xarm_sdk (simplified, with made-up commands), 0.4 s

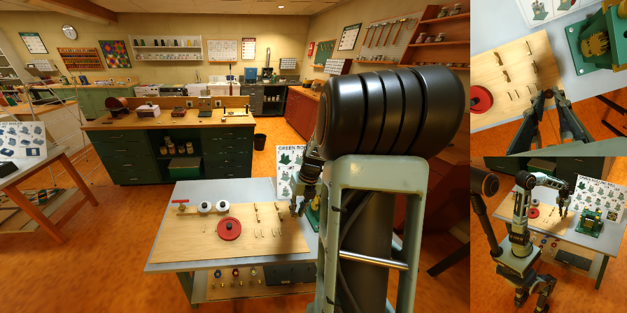R 455 -72 138, 0 0 -100, 9 -100 0, 22. Base. Camera 9 143 677, 84 8 -54, 9 -100 0
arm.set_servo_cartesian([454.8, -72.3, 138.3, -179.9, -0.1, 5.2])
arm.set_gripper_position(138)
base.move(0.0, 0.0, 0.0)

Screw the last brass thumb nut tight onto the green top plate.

arm.set_servo_cartesian([470.1, -108.9, 160.8, -179.8, -0.5, 35.0])
arm.set_gripper_position(95)
base.move(-0.2, 0.0, 0.0)
